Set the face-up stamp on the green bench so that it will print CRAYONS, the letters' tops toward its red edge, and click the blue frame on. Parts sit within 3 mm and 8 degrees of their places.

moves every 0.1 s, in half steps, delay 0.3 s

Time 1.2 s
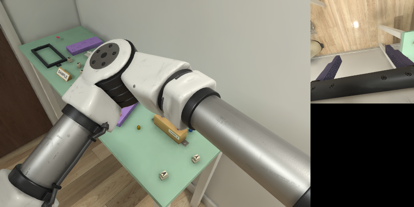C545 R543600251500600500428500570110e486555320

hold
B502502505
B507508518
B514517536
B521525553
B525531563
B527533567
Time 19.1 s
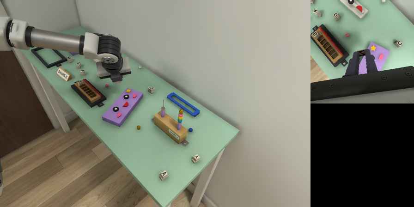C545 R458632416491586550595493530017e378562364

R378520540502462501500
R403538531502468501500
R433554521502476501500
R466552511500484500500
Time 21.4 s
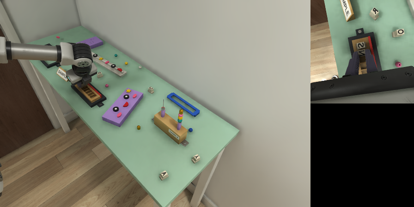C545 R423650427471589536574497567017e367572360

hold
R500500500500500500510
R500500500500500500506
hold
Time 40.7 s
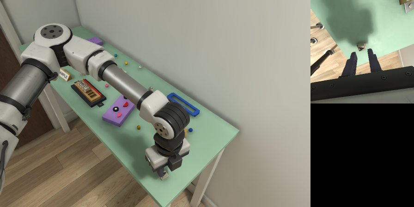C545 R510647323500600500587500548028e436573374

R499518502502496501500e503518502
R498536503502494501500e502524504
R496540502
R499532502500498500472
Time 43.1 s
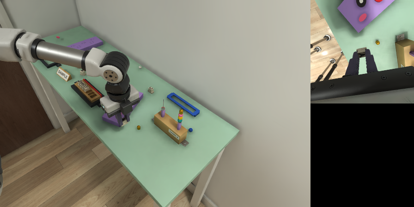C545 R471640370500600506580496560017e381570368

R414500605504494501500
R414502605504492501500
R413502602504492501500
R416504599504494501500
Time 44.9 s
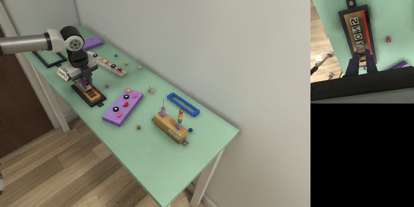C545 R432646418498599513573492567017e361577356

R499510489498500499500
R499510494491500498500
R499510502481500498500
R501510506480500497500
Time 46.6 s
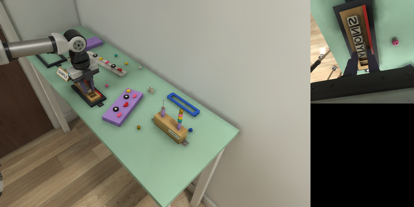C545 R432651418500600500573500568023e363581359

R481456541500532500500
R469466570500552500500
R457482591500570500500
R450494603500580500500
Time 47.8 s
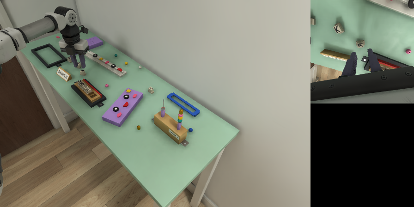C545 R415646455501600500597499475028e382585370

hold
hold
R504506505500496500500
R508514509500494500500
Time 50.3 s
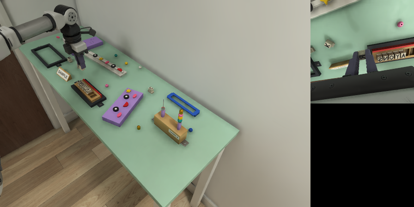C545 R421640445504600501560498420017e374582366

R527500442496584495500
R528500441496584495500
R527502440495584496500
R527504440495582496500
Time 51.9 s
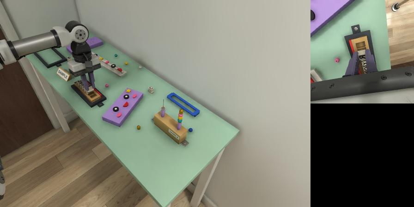C545 R435644414502599487426493433017e366587361

R500518500
R499512507
R500510510502500501500
R501508506509500502500
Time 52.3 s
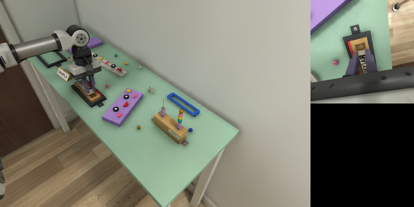C545 R435649414502599487426493433017e366589361

R501508498519500502500
R501510496522500502500
R501510496514500501500
R501506496507500501500
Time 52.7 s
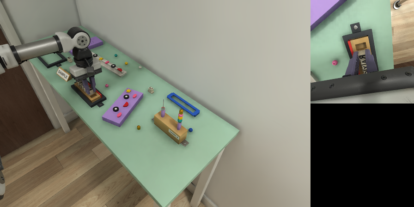C545 R435651415501600495426497432017e365590361

hold
hold
hold
R500500500500500500510
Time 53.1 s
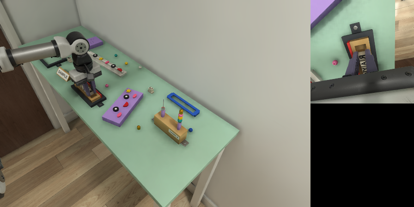C545 R435652414500600500426500432017e363589359

R500500500500500500506
hold
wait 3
R500490500500498500500
R500472500
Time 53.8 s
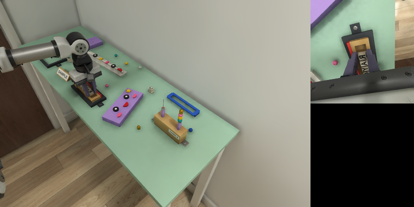C545 R435652414500600500426500432023e363589359

R515458504500486500505
R542456507499468502500
R574466512499448502500
R597480515500432500500
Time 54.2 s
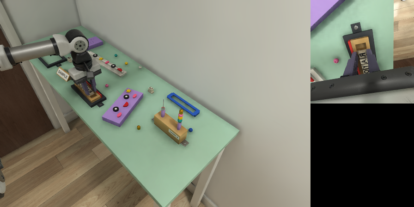C545 R436647414500600500429500430023e363587359

R607492515502420501500
R610498515502416501500
R610500515502414501500
R609500516501414498500
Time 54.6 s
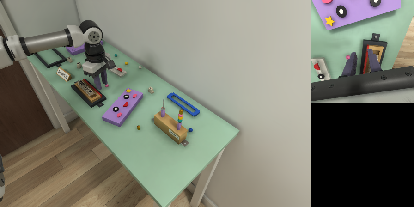C545 R453642417500600500465500406028e377584368

R609500516501414498500
R609502516503416500500
R605508515502424501500
R596516513502434501500
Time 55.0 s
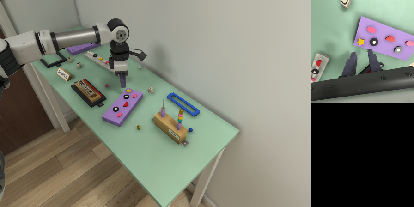C545 R475642420500600500523500403028e397583375

R571524510501450498500
R542526507501468498500
R516522505501484498500
hold
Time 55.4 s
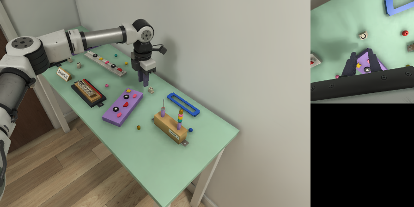C545 R495645422500600500564500423028e416584377

R500504500
hold
hold
R508504503500496500500
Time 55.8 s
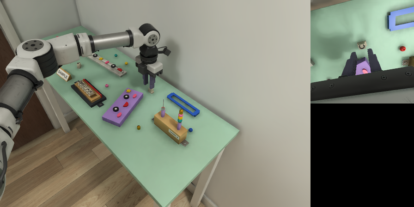C545 R497648423500600500570500428028e418586377

R514510505500492500500
R512518504
R503526502
R499528502
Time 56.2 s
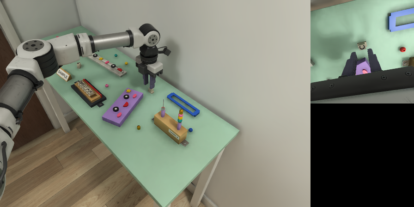C545 R498648423500600500571500430028e419586377

R500526500500500500472
R500518500
R500508500
hold
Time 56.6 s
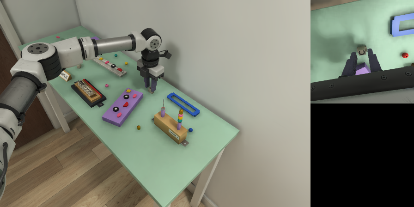C545 R498653423500600500572500431028e420589377

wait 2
R500496500
R500482500
R498462499500496500500
R485442496500482500500
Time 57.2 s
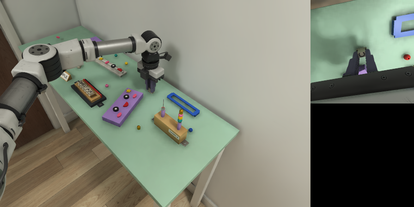C545 R498654423500600500572500431017e420589377

R466432494501466498500
R433440486502444497500
R403460478502428494500e386478487
R386482475503420492500
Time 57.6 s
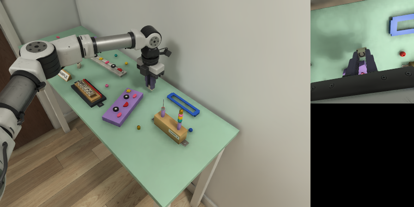C545 R497646423500600500577500436017e416584377

R384494476505416494500
R387500476504414495500
R387500476505414496500
R383500475505416496500
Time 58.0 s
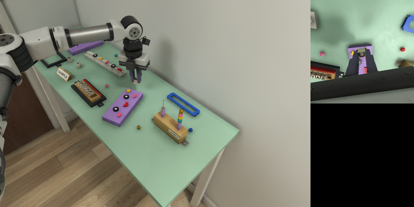C545 R475639419504600505599497487017e392580373

R383502475506420499500
R393510478504432501500
R412518483504446501500
R443524489503464500500
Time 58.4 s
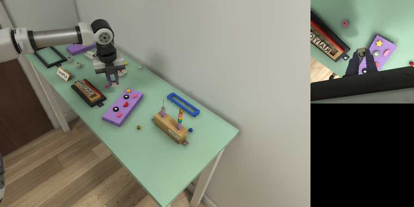C545 R455639414503599510593494537017e371576363

R471526492500478500500
R490518497500490500500
hold
hold
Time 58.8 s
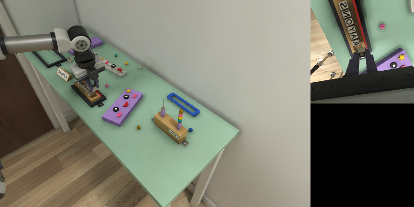C545 R439643411499599513575492566017e362576357

hold
R502500501
hold
R502500501
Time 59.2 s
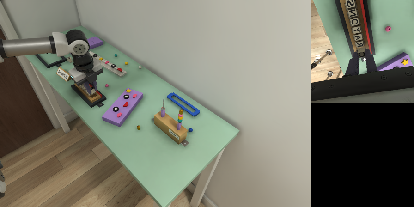C545 R438644411498599513573492568017e362576357

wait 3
R500514500500502500500
R498524499
R500526497
R498516496
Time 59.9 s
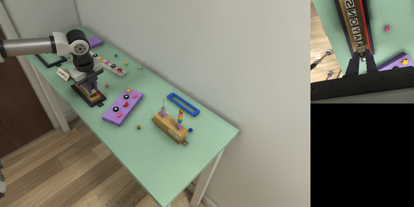C545 R439645411498599513573492568017e362576357

R499512492
R500510490
R501508496490500500500
R500508500481500498500
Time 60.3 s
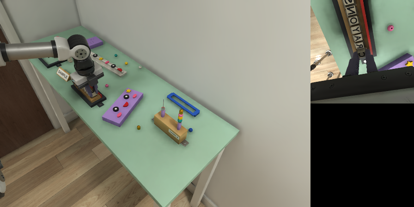C545 R438649410498599513574492567017e362578357

R500510503480500497500
R502510504484500498500
hold
hold
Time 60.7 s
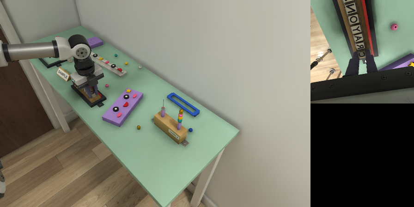C545 R438651410499600504574498568017e363580358

hold
R500502500498500499510
R500502500498500499506
hold
hold
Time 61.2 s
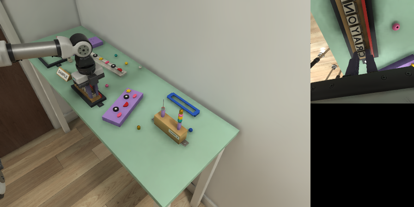C545 R438651411500600500574500568017e364581359

R500498503
R500484503
R504466501
R527456498
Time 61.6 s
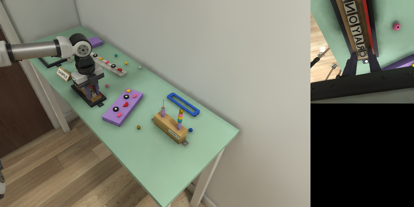C545 R438651411500600500574500568023e364581359

R555458494502500501527e534486521
R589472493
R614486490
R628496488
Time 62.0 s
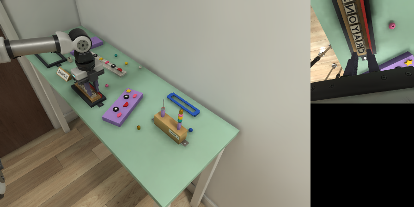C545 R442645410500600500574500568023e367578361

R631498488
R633500489
R634500487
R634502487500498500500
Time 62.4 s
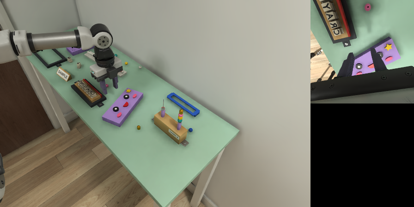C545 R467642408499600500574500568050e385577370

R633502489
R633502489
R631502488
R628504488
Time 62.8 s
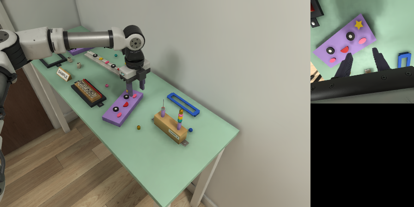C545 R491642406499600500573501568050e409578376

R621510490
R602522493
R578534494
R544538499
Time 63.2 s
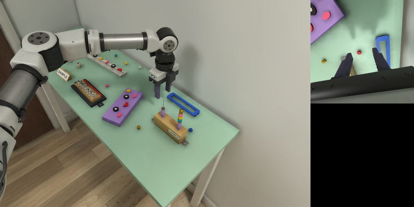C545 R517643403499600499573501568050e434580375

R520532500
R504520501
hold
hold
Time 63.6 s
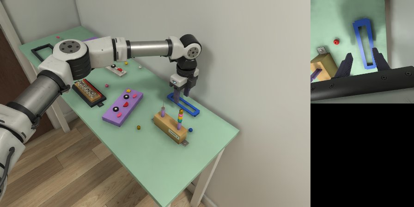C545 R531649402499600499573501568050e445585373

hold
hold
hold
R498498499
hold
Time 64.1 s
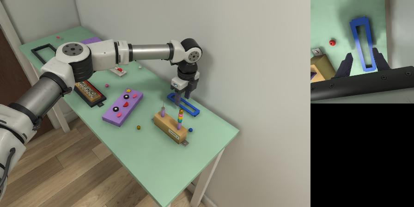C545 R531651402500600500573500568050e445585373

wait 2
R505504506
R511510511
R511520509
R506526502
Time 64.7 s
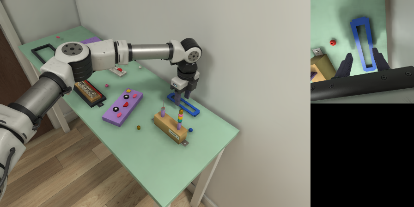C545 R531650402500600500573500568050e446585373

R500526500
R500520500500500500460
R500512500500500500460
R500504500500500500460
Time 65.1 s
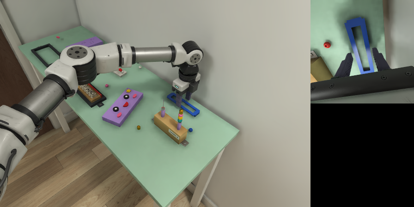C545 R533655403500600500573500568050e448588372

R500500500500500500460
R500500500500500500490
R500500500500500500490
R500498500500500500490
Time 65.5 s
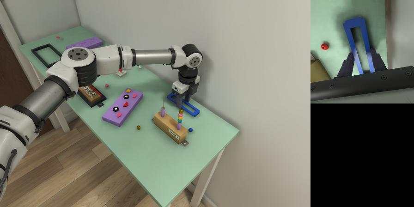C545 R533656403500600500573500568041e448589372

R500482500
R499462502
R488438503503500500500
R469426507
R433432511501500498500
R399452516500500497500
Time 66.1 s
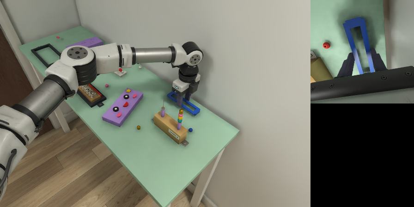C545 R532652403500600500573500568041e447585373

R374476522501500496500e367486521
R369492522502500497500
R364500521502500497500
R364500521
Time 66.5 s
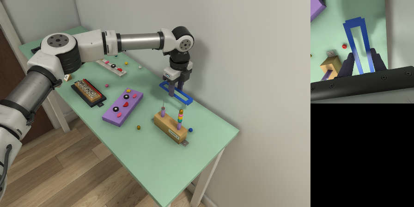C545 R518640406501600502573498568041e427578376

R363498523501500498500
R364500521502500497500
R364500521502500497500
R366500523502500497500
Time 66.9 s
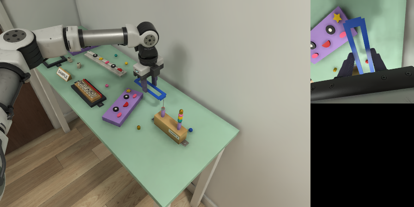C545 R491639410504600504573495568041e401577375

R366500523502500497500
R366500523502500497500
R367502521502500497500e409510447
R373504520e419514448
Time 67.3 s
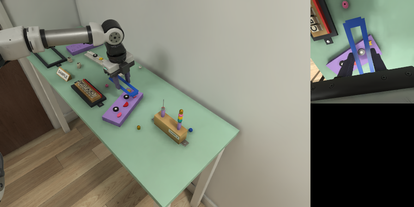C545 R460639416506600506573491568041e378577367

R390516518501500498500e434520454
R413524514
R450532509
R479530504
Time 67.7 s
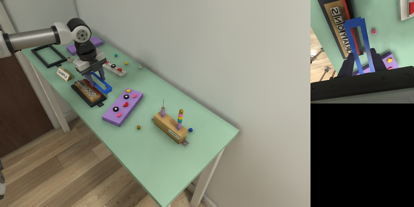C545 R438640419508599508573489568041e361579357

R496520502
hold
hold
hold
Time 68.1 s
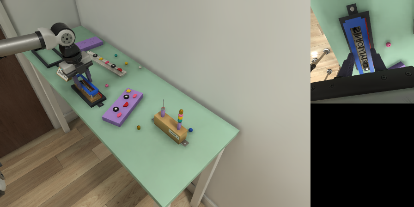C545 R428646421508599508573489568041e358582354

R501506498501500498500
R503510500
R500512500
R502510501
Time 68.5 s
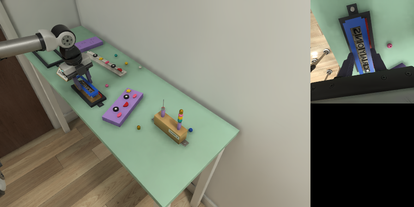C545 R429647421509599508573488567041e358583354

R503510502
R505510504
R502510504498500503500
R500510500495500506500
